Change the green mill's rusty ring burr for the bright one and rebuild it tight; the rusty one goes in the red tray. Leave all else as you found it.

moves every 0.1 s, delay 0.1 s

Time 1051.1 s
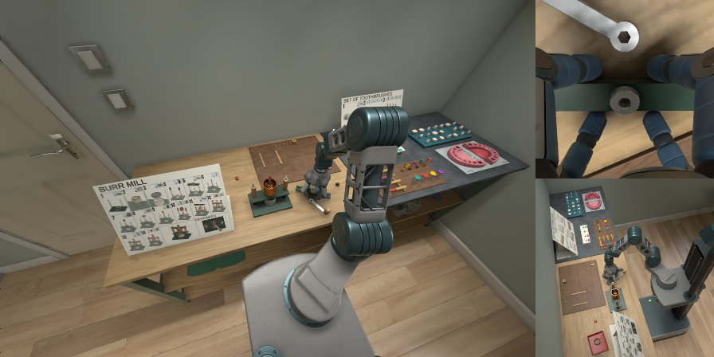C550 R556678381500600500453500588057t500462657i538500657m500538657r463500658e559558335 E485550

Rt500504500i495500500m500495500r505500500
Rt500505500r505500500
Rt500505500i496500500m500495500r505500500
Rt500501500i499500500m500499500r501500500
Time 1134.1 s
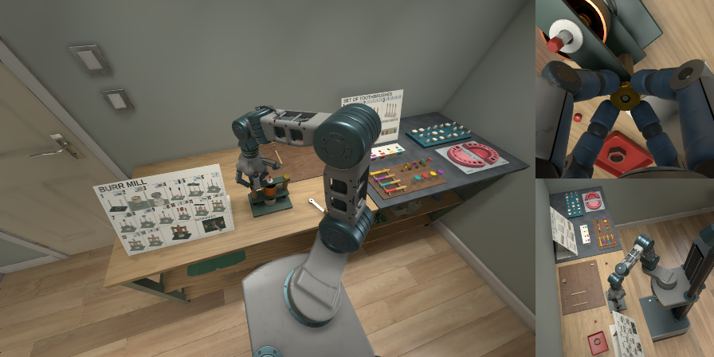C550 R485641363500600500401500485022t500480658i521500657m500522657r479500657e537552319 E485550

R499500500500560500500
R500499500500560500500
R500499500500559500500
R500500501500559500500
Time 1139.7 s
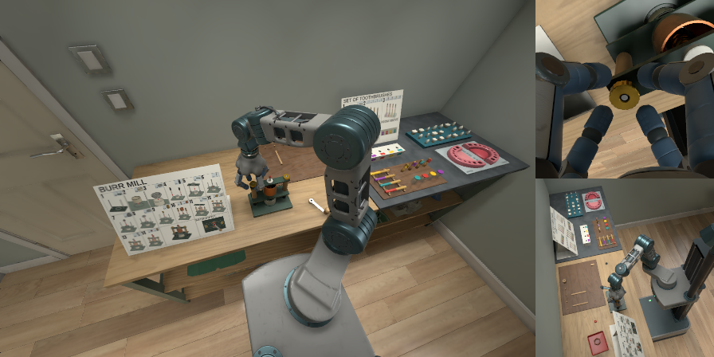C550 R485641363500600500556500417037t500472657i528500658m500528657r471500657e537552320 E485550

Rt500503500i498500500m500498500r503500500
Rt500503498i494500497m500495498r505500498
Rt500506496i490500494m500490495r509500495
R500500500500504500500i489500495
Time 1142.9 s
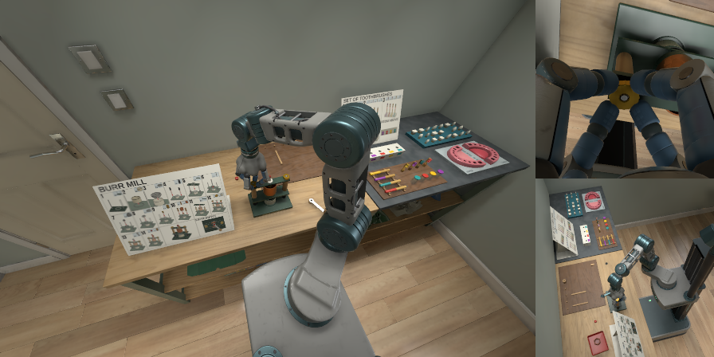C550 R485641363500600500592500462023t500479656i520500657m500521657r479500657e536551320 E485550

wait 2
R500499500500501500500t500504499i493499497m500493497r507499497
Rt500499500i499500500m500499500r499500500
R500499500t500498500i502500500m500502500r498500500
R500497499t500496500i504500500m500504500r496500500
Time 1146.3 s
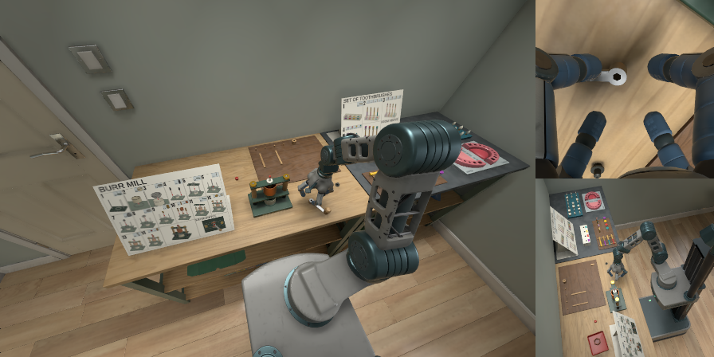C550 R552668369493599507499493600062t500460657i540500657m500541657r460500657e565553314 E485550

R500527500t500504500i493500500m500493500r507500500
R500522499t500508497i487500496m500488496r512500496
R500513499t500502500i497500500m500497500r503500500
Rt500510497i487500495m500487495r513500495
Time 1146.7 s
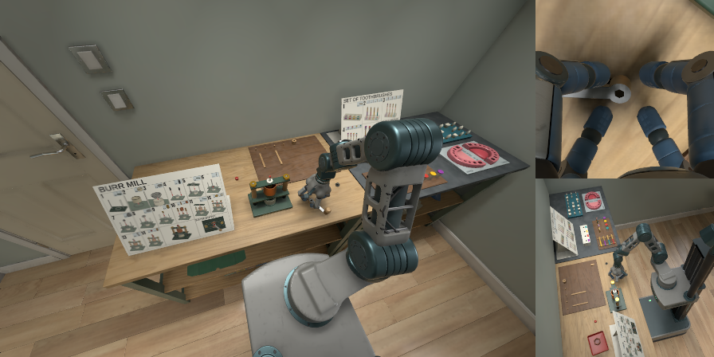C550 R552679368493599507498493600036t500472656i527500656m500527656r473500656e564557321 E485550

Rt500499501i503500502m500502502r497500502
Rt500507497i489500496m500489496r511500496
R500500500t500495502i506500503m500506503r494500503
Rt500501502i500500502m500500502r500500502
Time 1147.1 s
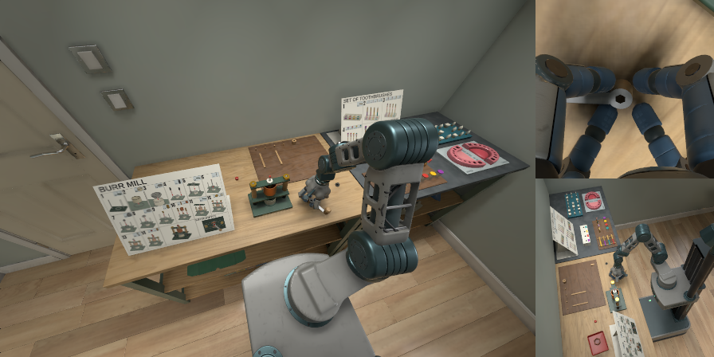C550 R552679368493599507498493600025t500477655i521500654m500521654r479500655e564557321 E485550

Rt500495502i501500503r494500503
Rm500498501
Ri496500500m500497500
Ri495500500m500496500
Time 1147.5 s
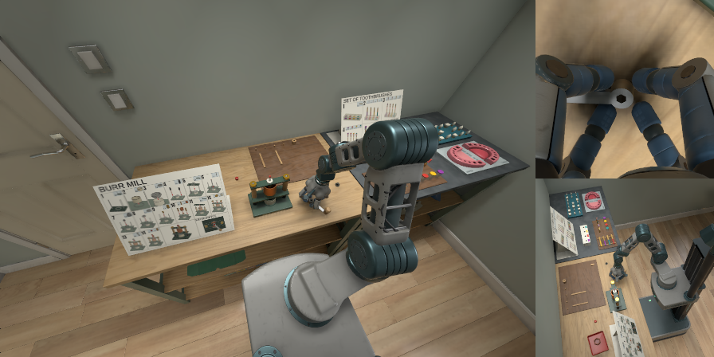C550 R552679368493599507498493600032t500473657i522500657m500523657r474500657e564557321 E485550

Ri495500500m500496500
Ri495500500m500496501
Ri495500500m500496501
Ri501500500m500495500
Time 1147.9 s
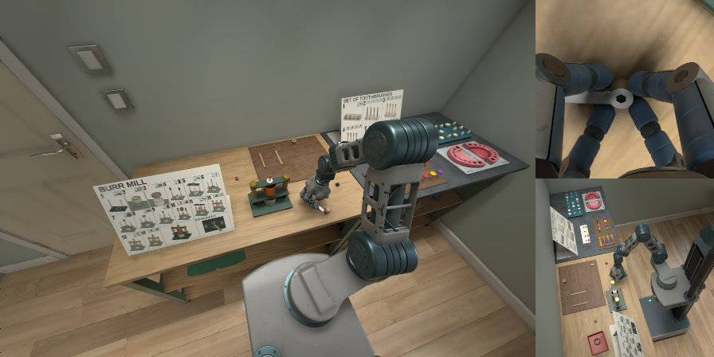C550 R552679368492599507498493600028t500472657i517500658m500518658r473500658e564557321 E485550

Ri502500500m500494500
Ri499500499m500499499r501500499
Rt500512495i481500490m500483490r519500492
Rt500523489i465500477m500468477r535500480
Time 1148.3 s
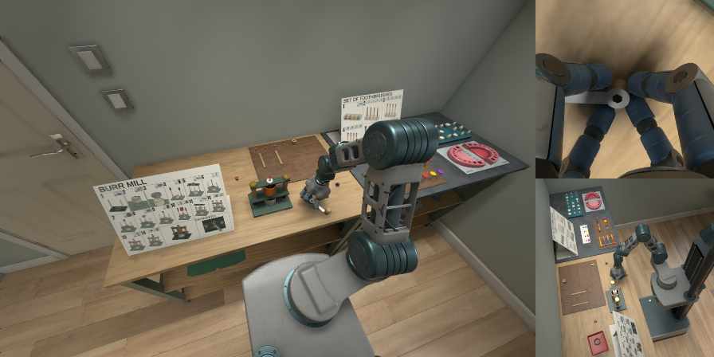C550 R552679368492599507498493600023t500472657i516500657m500514657r474500657e564557321 E485550

Rt500528483i460500466m500461466r541500470
Rt500523487i466500474m500468475r534500477
Rm500469475
Rt500523487i466500473m500469474r534500476
Rt500524487m500468474r535500476
Rt500524486i465500472m500467473r535500475
R500498500t500525485i464500470m500466471r536500473
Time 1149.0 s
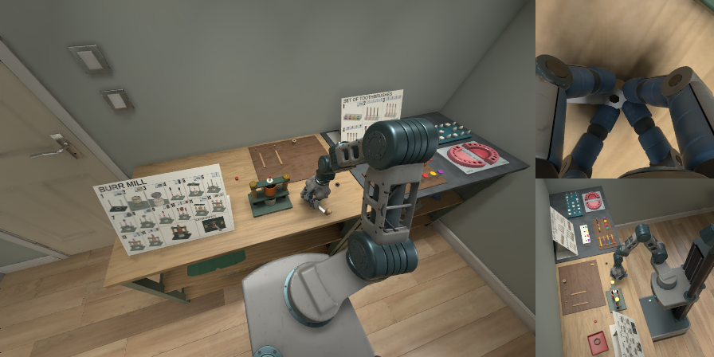C550 R552679368492599507498493600014t500476655i510500655m500509655r480500655e564557321 E485550

R500488500t500526485r537500473
R499476500i463500469m500465470r538500472
R498463500t500526484i463500468
R497454500499500499500
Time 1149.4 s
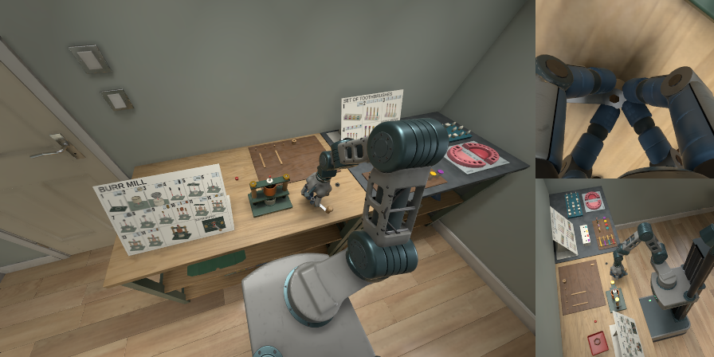C550 R551670368492599507498492600014t500476655i510500655m500509655r480500655e565553314 E485550

R494450500498500498500
R491450500498501498500
R486450501498501498500
R483451501
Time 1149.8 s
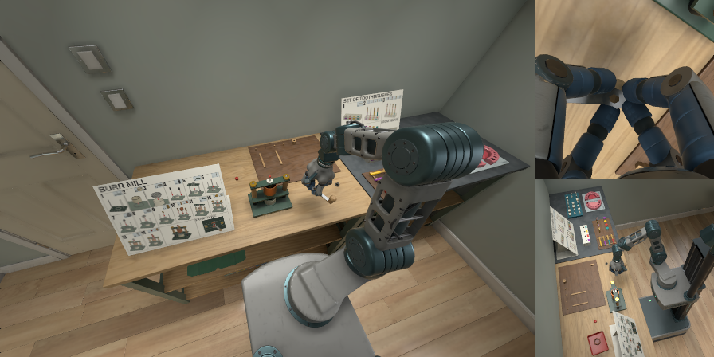C550 R549652368494600506499494600014t500476655i510500655m500509655r480500655e565549305 E485550

R477454502498500499500
R473457502498500499500
R467461502498500498500
R462466502498501498500
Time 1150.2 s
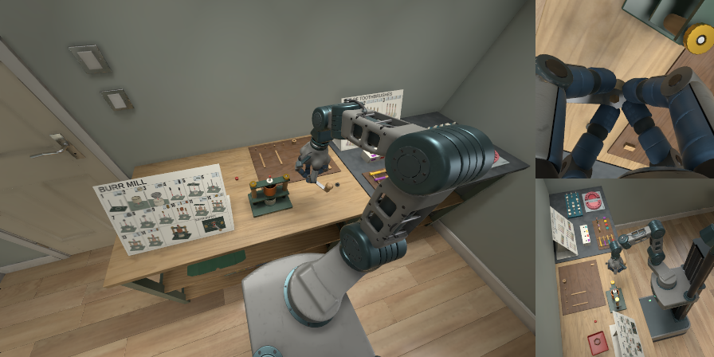C550 R537630369497600504499496600014t500476655i510500655m500509655r480500655e563548301 E485550

R456472502
R453478502498500499500
R451483502498500499500
R451488502498500498500
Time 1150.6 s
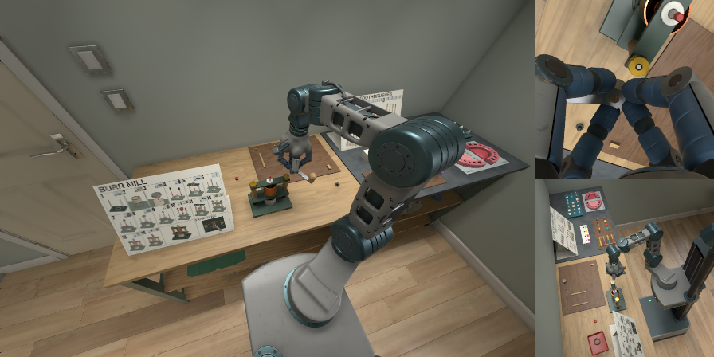C550 R520621369498600502500498600014t500476655i510500655m500509655r480500655e558548305 E485550

R453493501
R459496501499501499500
R475499501i463499468r538499471e487504513
hold
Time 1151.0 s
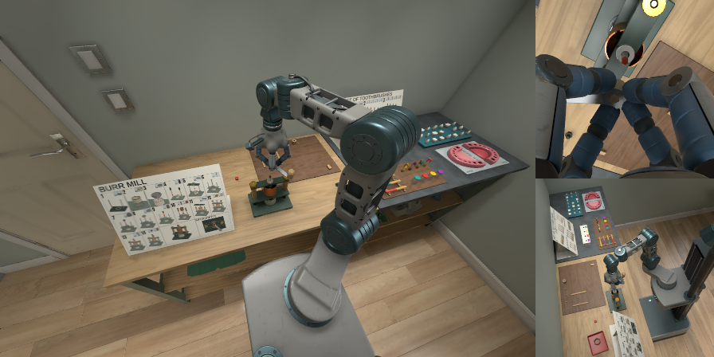C550 R502618370500600500501500600014t500476655i510500655m500509655r480500655e548548313 E485550

hold
R501499500
R500501500
R501510500
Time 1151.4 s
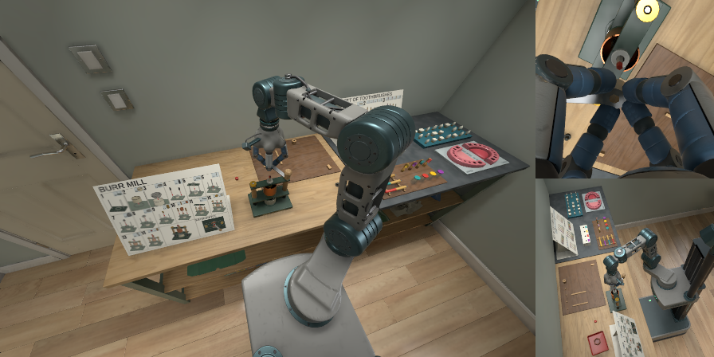C550 R501619370500600500501500600014t500476655i510500655m500509655r480500655e547549314 E485550

R501521500500501500500
R501525501
R501523501499501500500
R500516500
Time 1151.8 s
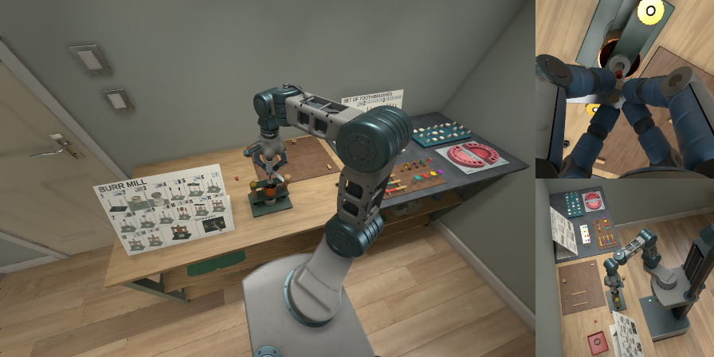C550 R501628370500600500502500600014t500476655i510500655m500509655r480500655e546550316 E485550

R500511500i463499468m500466471r538499471
R500508499i463499468r538499471
R500507500i463499468r538499471
Ri463499468r538499471
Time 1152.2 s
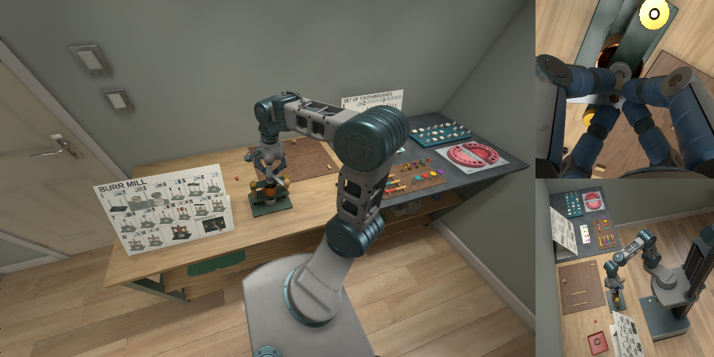C550 R501632370500600500502500600014t500476655i510500655m500509655r480500655e546550317 E485550

R500501500i463499468r538499471
Ri463499468r538499471
Ri462499468r538499471
R500500500i462499468r538498471
R500505500i462499468r538498471
R500509500i463499468r538498470
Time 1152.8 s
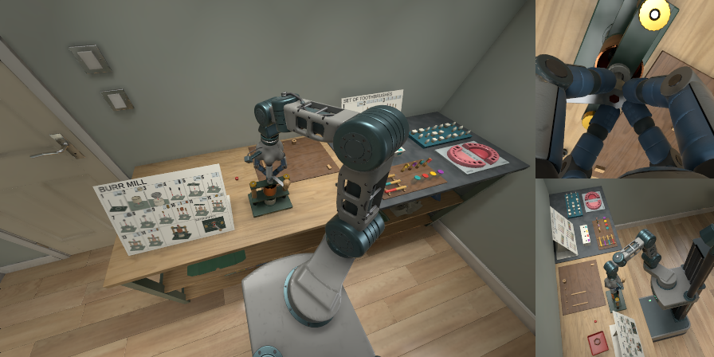C550 R501633370500600500502500600014t500476655i510500655m500509655r480500655e546550316 E485550

R500511499i463498468r538498470
R500510499i463498468r538498471
R500508500i462498468r538498471
R501506500i462498468r538498471
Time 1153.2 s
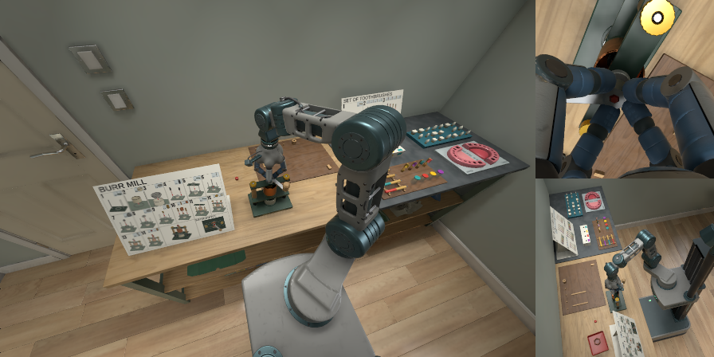C550 R501637370500600500502500600014t500476655i510500655m500509655r480500655e545550317 E485550

R500504500i462498468r538498471
Ri462498468r538498471
R500500500i462498468r538498471
Ri462498468r538498471
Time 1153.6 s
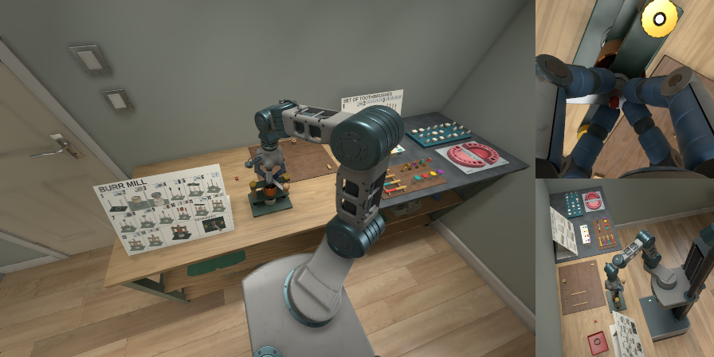C550 R501639370500600500502500600014t500476655i510500655m500509655r480500655e545551318 E485550

Rt500520489i470498477m500473480r531498480
Rt500507497i489499494m500490495r511499495
R500499500t500499500i501500500m500501500r499500500
Rt500497500i503500500m500503500r497500500
R500498500t500496500i504500500m500505500r496500500
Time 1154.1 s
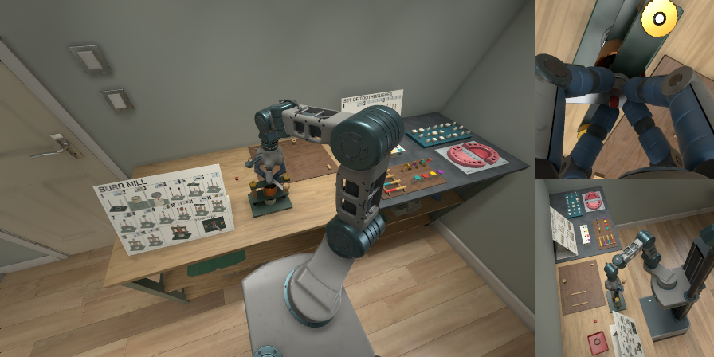C550 R501638370500600500502500600017t500475656i512500655m500510655r479500656e545551318 E485550

R500490499t500485501i522500501m500523501r485500501
R499481500501501500500i522500501m500523501r484500501
R494477505501504500500t500493501i518500501m500519501r490500501
R486479511500509500500t500501501m500509501
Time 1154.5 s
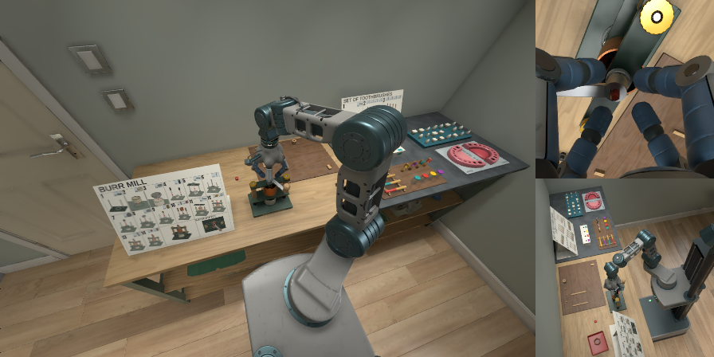C550 R501633370500600500504500600052t500460657i531500657m500531656r464500657e545550317 E485550

R474488521499513500500i504500501m500504501
R464496529500517500500
R458502533500518500500
R457505533500518500500m500501500
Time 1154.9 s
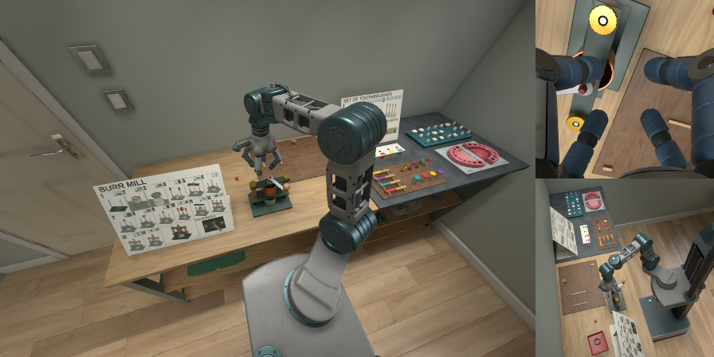C550 R489628380500600500524500597055t500462657i537500657m500536657r463500657e533553328 E485550

R459510533501519500500e462521533
R460516532501519500500e463523531
R463524529501518500500
R465531527501518500500
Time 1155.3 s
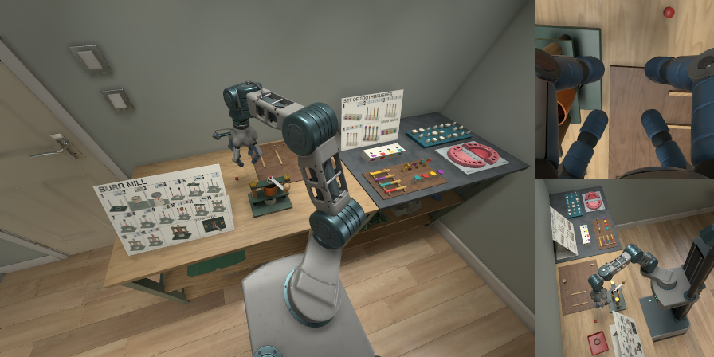C550 R472633393500600499549501587056t500462658i537500658m500537657r463500657e517562341 E485550

R471538523501519501500
R477543519501519501500
R484548514501518501500
R488551510501518500500
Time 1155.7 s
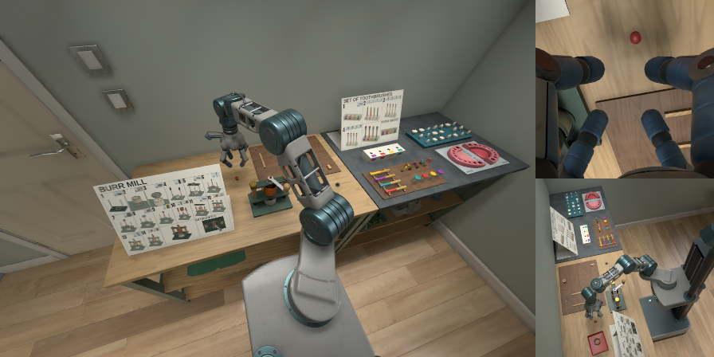C550 R462647402500600499569501573056t500462658i537500658m500537657r463500657e508570348 E485550

R493548505501517500500
R497541503501514501500
R499524501501508501500
R501509500
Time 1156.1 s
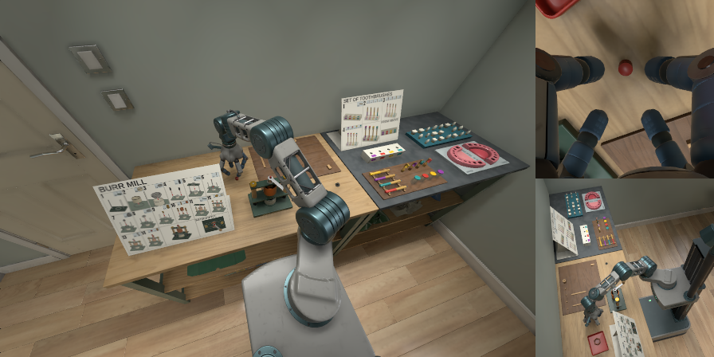C550 R458667404500600499584500554056t500462658i537500658m500537657r463500657e502578353 E485550

hold
hold
R500510500t500505500i495500500m500495500r504500500e501507501
R500520499
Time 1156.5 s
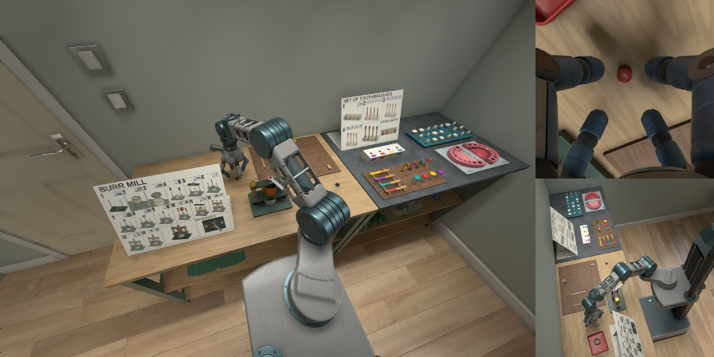C550 R458669405500600500585500552056t500463658i537500658m500537657r463500657e502579354 E485550

R500523499t500505500i495500500m500495500r504500500
R501519500t500503500i496500500m500497500r504500500
R500515500t500503499i496500499m500496499r503500499
R500510500t500507497i489500496m500489496r510500497
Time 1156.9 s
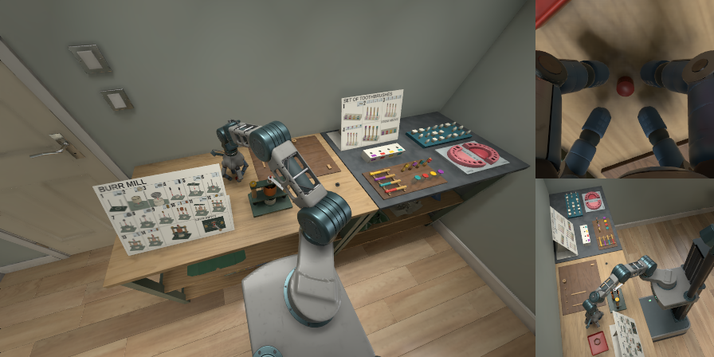C550 R458678404500600500585500552044t500469657i531500658m500531657r468500657e501583355 E485550

R500505500t500502499i496500499m500497499r502500499
Rt500505498i492500497m500492497r508500497
Rt500497502i506500502m500505502r496500502
Ri506500502
